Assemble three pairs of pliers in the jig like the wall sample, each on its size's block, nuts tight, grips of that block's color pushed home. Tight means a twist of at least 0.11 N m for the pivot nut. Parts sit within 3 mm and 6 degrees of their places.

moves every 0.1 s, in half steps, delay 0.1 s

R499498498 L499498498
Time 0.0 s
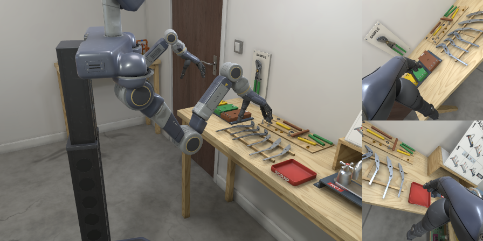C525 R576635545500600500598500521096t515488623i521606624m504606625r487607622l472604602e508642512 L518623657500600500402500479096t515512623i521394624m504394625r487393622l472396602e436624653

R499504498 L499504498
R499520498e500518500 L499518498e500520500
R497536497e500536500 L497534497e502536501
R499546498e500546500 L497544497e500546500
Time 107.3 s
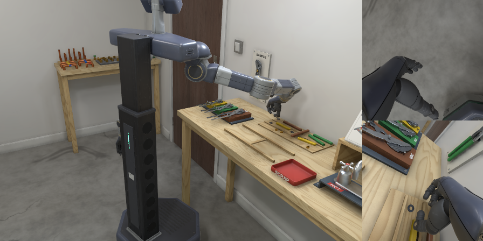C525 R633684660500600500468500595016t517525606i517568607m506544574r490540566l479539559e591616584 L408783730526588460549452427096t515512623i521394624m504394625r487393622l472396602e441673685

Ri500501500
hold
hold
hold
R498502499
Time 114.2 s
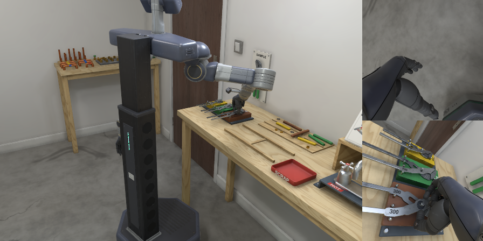C525 R583684678496600500485499599015t517526607i517568608m506543574r490540566l479539559e592604580 L408783730526588460549452427096t515512623i521394624m504394625r487393622l472396602e441673685

R499468498i500498500r499500500
R504442493500502500500i500498500
R523434469500506500500i500498499r500500499e488464460
R545444439500512500500i500499500r500500501e474468435
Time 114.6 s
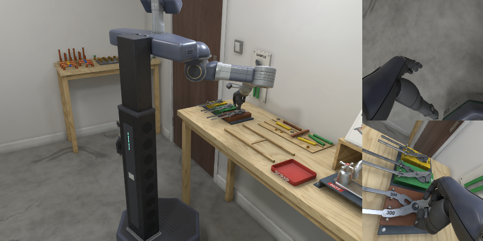C525 R585674675496600500487499599011t518529606i517566607m506543574r490540566l479539560e591599576 L408783730526588460549452428096t515512623i521394624m504394625r487393622l472396602e441673686

R560466421500528500500i500498500r501500500e464472424
R568486415500546500500t500499500i500500501r500500501e459466427
R569496413498558499500e457452435
R569498413499564498500e460440454
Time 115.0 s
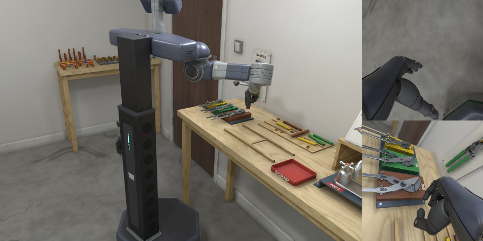C525 R599670657497600501519499598011t518528606i517566608m506543574r490540566l479539560e582591560 L408783730526588460549452427096t515512623i521394624m504394625r487393622l472396602e441673686

R568500415499570498500e464430470
R568500415500574500500e467448475
R566500414500576500500e467490467
R566498414498578499500
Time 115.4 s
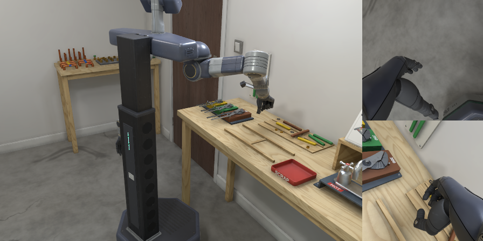C525 R614670638498600502567500575012t518528606i518566608m506543574r490540566l479539560e574582553 L408783730526588460549452427096t515512623i521394624m504394625r487393622l472396602e441673686

R568498415498580499500
R570498415498580499500
R570498415498580499500e496528491
R570498415498578499500e504518501
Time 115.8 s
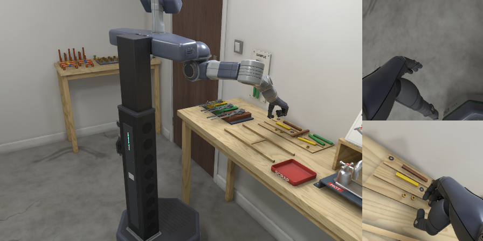C525 R629670620499600502597500524012t518528606i518566608m506543574r490540566l479539560e570589547 L408783730526588460549452427096t515512623i521394624m504394625r487393622l472396602e441672686

R568500415498576499500e513516512
R568502415498572499500e514526510
R568506415498566499500
R566516416498558501500
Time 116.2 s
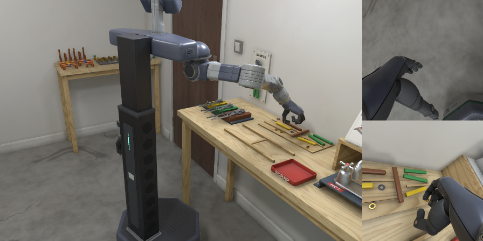C525 R644671601500600501596500471012t518528606i518566608m506543574r490540566l479539560e572594549 L408783730526588460549452427096t515512623i521394624m504394625r487393622l472396602e441673686

R562532423498546501500
R553546433498532499500e518534519
R533552455498516499500e514530516
R514548477e508526510
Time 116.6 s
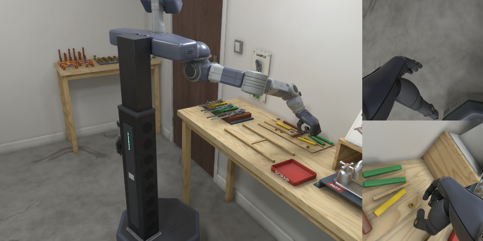C525 R656680586499600500585501448012t518528606i518566608m506543574r490540566l479539560e576601552 L408783730526588460549452427096t515512623i521394624m504394625r487393622l472396602e441673686

R502530492
R498510499501500498500
hold
hold
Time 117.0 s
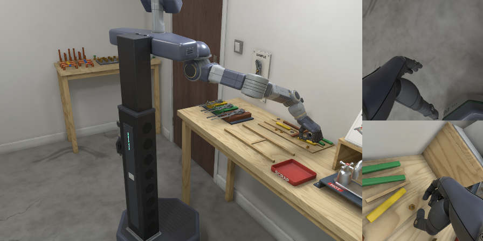C525 R656684585500600500585500448012t518528606i518566608m506543574r490540566l479539560e577603553 L408783730526588460549452427096t515512623i521394624m504394625r487393622l472396602e440672686

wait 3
R498500501
R500518506
R503538511500498500500
R502544509
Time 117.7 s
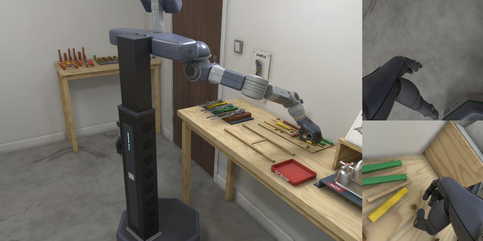C525 R657688587500600500586500448012t518528606i518566608m506543574r490540566l479539560e578606554 L408783730526588460549452427096t515512623i521394624m504394625r487393622l472396602e440672686

R499538502
R496522499
R496506499
hold
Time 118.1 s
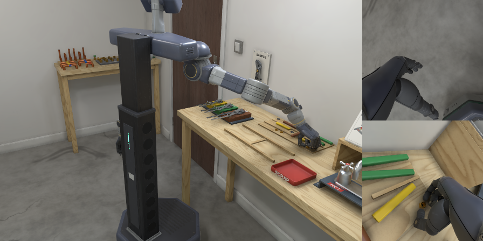C525 R657694587500600500586500449012t518528606i518566608m506543574r490540566l479539560e578610555 L408783730526588460549452427096t515512623i521394624m504394625r487393622l472396602e441672686

Rt500504500i500496500
Ri500495500
Rt500504500
Rt500503500i501495500
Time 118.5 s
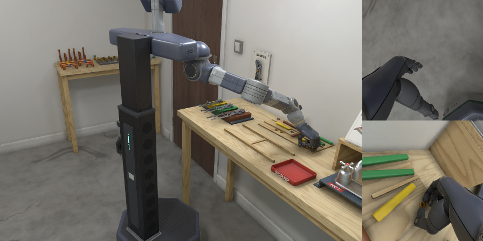C525 R657694587500600500586500449006t518532606i518562608m506543574r490540566l479539560e578610555 L408783730526588460549452427096t515512623i521394624m504394625r487393622l472396602e441672686

Ri501495500
Rt500502500
Rt500499500i500499500
Rt500501498i500498498m500500498r500500498l500500498
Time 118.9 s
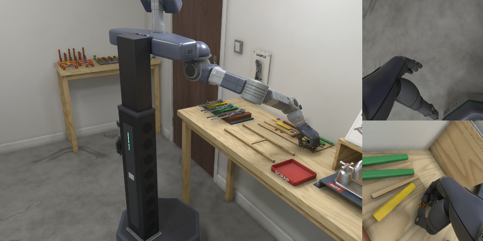C525 R657694587500600500586500448004t517532607i519559608m506543574r490540566l479539560e578610555 L408783730526588460549452427096t515512623i521394624m504394625r487393622l472396602e441672686

Rt500503498i500497498m500500497r500500497l501500497
Rm500500497
Rt501504499i501496499m500500497r500500497l501501497
Rm500500497r500500497
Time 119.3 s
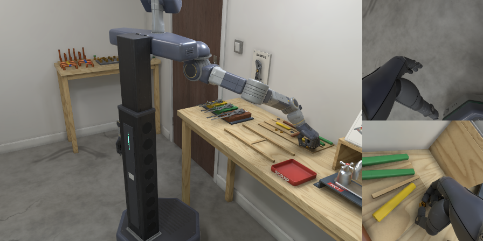C525 R657694587500600500586500449003t518533606i518559607m506543571r490540563l479539556e578610555 L408783730526588460549452427096t515512623i521394624m504394625r487393622l472396602e440672686

Rm500500497l500500498
Ri500495498m500500497r500500497l500500498
hold
Rm500500497r500501497l500501498
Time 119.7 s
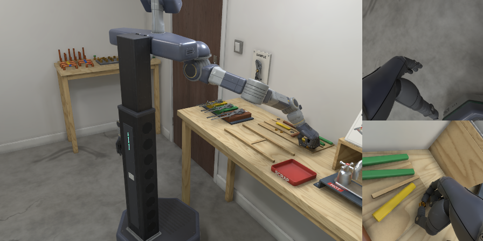C525 R657694587500600500586500449003t518533606i518558608m506544567r490540560l479540554e578610555 L408783730526588460549452427096t515512623i521394624m504394625r487393622l472396602e440672686

hold
R498494499t500504498i501495498m500500497r500501498l500501498
R498468499e500474494
R495438503
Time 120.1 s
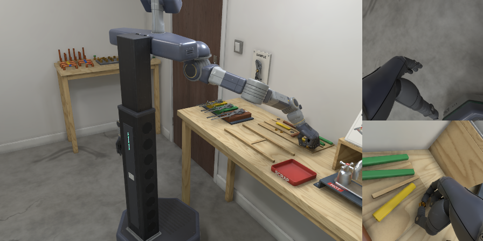C525 R657691587500600500586500449003t518533606i518559608m506544564r490541557l478541552e578608555 L408783730526588460549452427096t515512623i521394624m504394625r487393622l472396602e441673686

R481418518m500501499r499501499l500501499
R465414538e496448491
R447430560500490500500e499454498
R437450572500478500500r500501499e492466492
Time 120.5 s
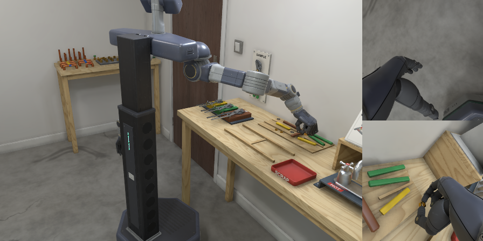C525 R650675595500600500587500451003t518534606i518559608m506544563r490542557l478542551e577597553 L408783730526588460549452427096t515512623i521394624m504394625r487393622l472396602e441673686

R437470572500456500500e482476481
R440482569500432500500e477478477
R444490564500422500500e470480471
R447494558502420501500e473482476 Le501502498
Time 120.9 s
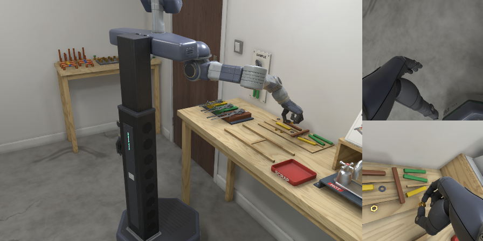C525 R638670610501600500600499493003t518534606i518559608m506545563r490542556l478542551e572592548 L408783730526588460549452427096t515512623i521394624m504394625r487393622l472396602e441673686

R451498553501420502500e479480484
R456498550500422500500e489472495
R459500547502424501500e494470500
R462498544502428501500
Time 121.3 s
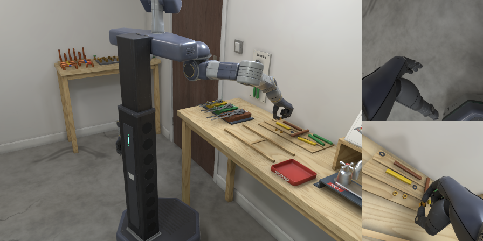C525 R628670622500600499587501550003t518534606i518559608m506545563r490542556l478542551e569587547 L408783730526588460549452427096t515512623i521394624m504394625r487393622l472396602e441673686

R467496539502434501500
R469498537500436500500
R467500537500434500500
R463500540502428501500
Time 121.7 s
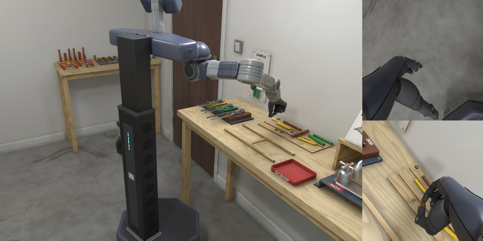C525 R620670632499600499547501588003t518534606i518559608m506545563r490542556l478542551e570591547 L408783730526588460549452427096t515512623i521394624m504394625r487393622l472396602e441673686

R460498543502422501500
R459498545501420498500e528560528
R461500546501420498500e535540538
R461500546500420500500e544532553
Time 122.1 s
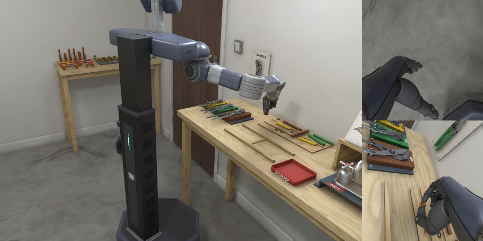C525 R613670640500600500497500600003t518534606i518559608m506545563r490542556l478542551e575604551 L408783730526588460549452427096t515512623i521394624m504394625r487393622l472396602e441673686

R459498545500420500500e548524562
R459498545500420500500e548518570
R459500545500420500500e547510579
R457500546500420500500e545504586
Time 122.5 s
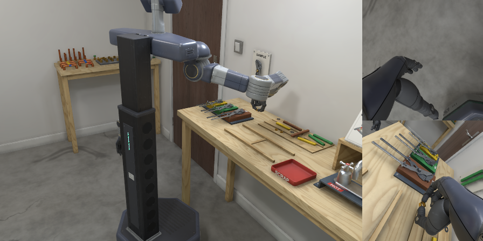C525 R603670652500600500435500576003t518534606i518559608m506545563r490542556l478542551e586608566 L408783730526588460549452427096t515512623i521394624m504394625r487393622l472396602e441672686

R456498548501422498500e542498592
R456498550500422500500e536500600
R453500552500422500500e530496607
R450502557500422500500
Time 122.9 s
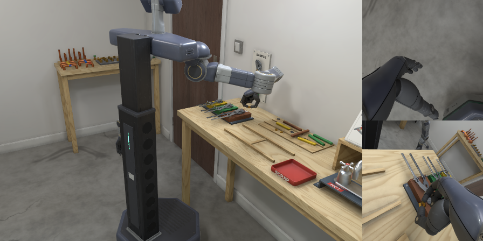C525 R594670664500600500403500526003t518534606i518559608m506545563r490542556l478542551e594608587 L408783730526588460549452427096t515512623i521394624m504394625r487393622l472396602e441673686

R447508560500424500500
R442522563500430500500e501506620
R447534558501444498500t499503499i501494497r500501500
R465542540501468498500
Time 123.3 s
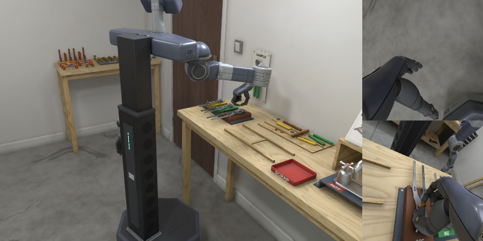C525 R584674676500600500402500482003t518534606i518559608m506545563r490543556l478542551e595609612 L408783730526588460549452427096t515512623i521394624m504394625r487393622l472396602e441673685

R480542520
R493526504
hold
hold
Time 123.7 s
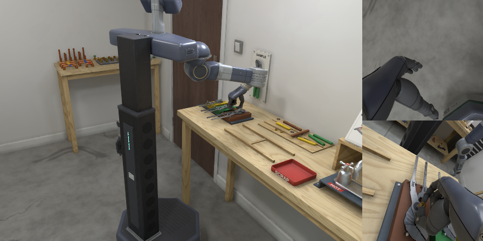C525 R581680678500600500403500478003t517533606i518558608m506545563r490543556l478542551e593613616 L408783730526588460549452427096t515512623i521394624m504394625r487393622l472396602e441673685

hold
R501502498499510502500t500504498
R501508496498516506500t501506497i502492495
R501512496499512504500t501507497
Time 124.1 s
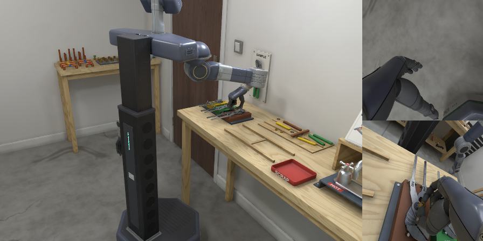C525 R582681678498600499401498484003t517533606i518558608m506545563r490543556l478542551e593614615 L408783730526588460549452427096t515512623i521394624m504394625r487393622l472396602e441673685

R499512496499512502500i502491495e500504494
R499506498500546500500t500508497e504506453
R501504498501586498500
R503502497500606500500e499514386
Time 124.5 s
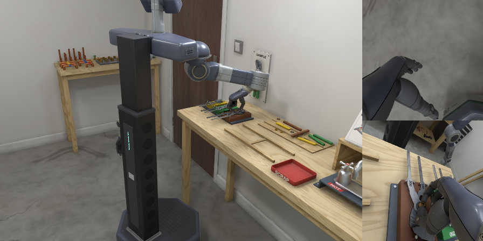C525 R582683678498600500402498518003t517534606i519558608m506545563r490543556l478542551e594616605 L408783730526588460549452427096t515512623i521394624m504394625r487393622l472396602e441673686

R503498497502610501500
R503498497500610500500e487494393
R503498497500608500500
R503498497500588500500e492466438
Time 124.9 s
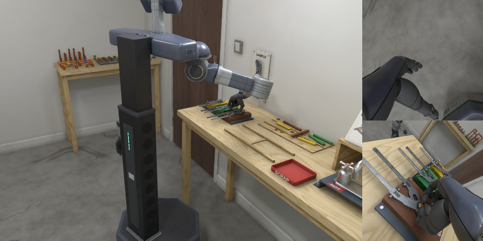C525 R582683678498600501445498584003t517533607i519558608m506545563r490543556l478542551e591615583 L408783730526588460549452427096t515512623i521394624m504394625r487393622l472396602e441673685

R501498496502564499500e500448467
R501500496502554499500
R501500496500554500500e509430506
R500498494500550500500e506448510
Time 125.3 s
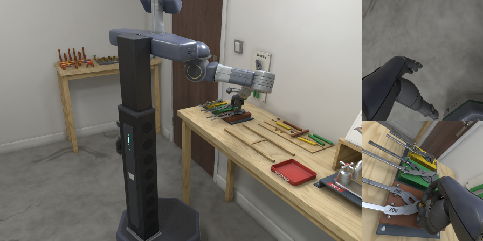C525 R583683678499600502487498599003t517534607i519558608m506545563r490543556l478542551e592603580 L408783730526588460549452427096t515512623i521394624m504394625r487393622l472396602e441673686

R497500495500546500500e498500493
R497500495500546500500t502508496
R499500496500548500500
R499500496498554499500
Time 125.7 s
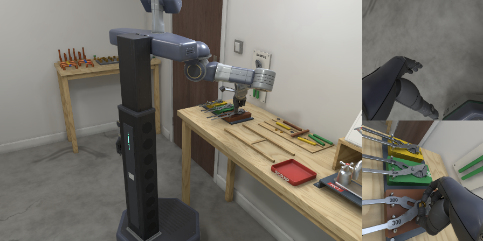C525 R583683678499600503522498598003t517534607i519558608m506545563r490543556l478542551e591609577 L408783730526588460549452427096t515512623i521394624m504394625r487393622l472396602e441673686

R499500496498576499500
R499500496499598498500e474618535
R499498496501608498500e479604571
R497498495501610498500
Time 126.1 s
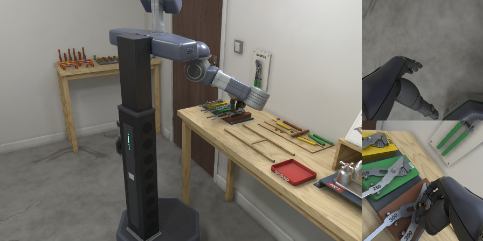C525 R583683677501600502577498564003t518534607i520558608m506545563r490543556l478542551e586631584 L408783730526588460549452427096t515512623i521394624m504394625r487393622l472396602e441673685

R497498495499612498500e478572614
R497498495498602499500t501506497i500494497
R497498497497562497500t500502499i500498499
R497498497497510497500t500499500i500501500
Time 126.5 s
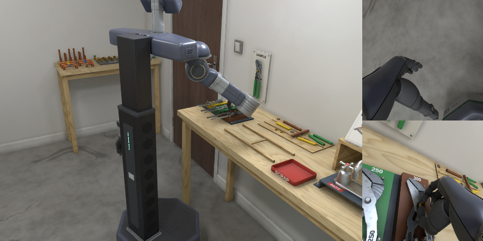C525 R582683677503600501600497502003t518533607i519558608m506545563r490543556l478542551e581643603 L408783730526588460549452428096t515512623i521394624m504394625r487393622l472396602e441673686

R501498498499452498500t500498500i501502500e520472456
R502498499501410498500t500496500i500503500
R503498497500394500500t500496500i500504500e525430389
R501498498500390500500t500497500
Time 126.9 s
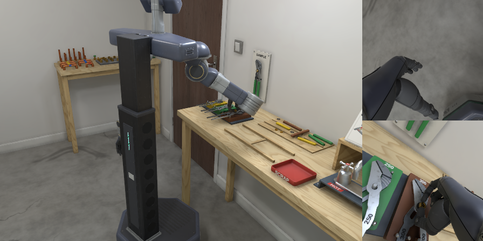C525 R583683677504600502585496553009t518529607i519561608m506545563r490543556l478542551e585634588 L408783730526588460549452427096t515512623i521394624m504394625r487393622l472396602e441673685

R496500499499388502500e520394416
R496500499499394502500t500501500i499502500m500499505r500500503l500499501
R500496500502422501500m500500506r500498506l501498505e524386486
R501496502504448501500m500501507r500499504l500498504
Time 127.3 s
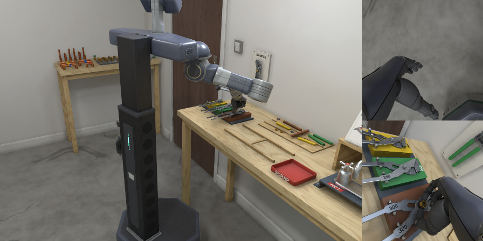C525 R583683677501600503528497596010t518529607i518564608m506544567r490543559l478541552e590610577 L408783730526588460549452427096t515512623i521394624m504394625r487393622l472396602e441673686

R498498501502460501500m500500506r500498506l501498506
R500498500502462501500i499500500m500499505
R500498500500462500500r500498503l501500504e508448525
R502498501500462500500m500500502r500500502l500500502e501512498
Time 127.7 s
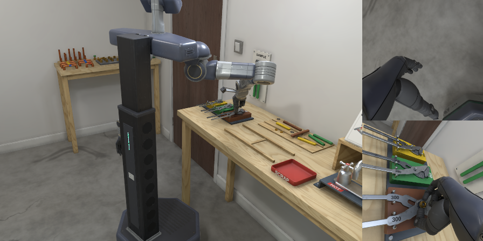C525 R583683678501600503499497600010t518529607i518565608m506543573r490540564l479539558e593595582 L408783730526588460549452427096t515512623i521394624m504394625r487393622l472396602e441673686

R498498499500456500500e492566475
R496498499502452501500r500500501e487588478
R496498499502450501500e486590492
R498500499500448500500e489578511
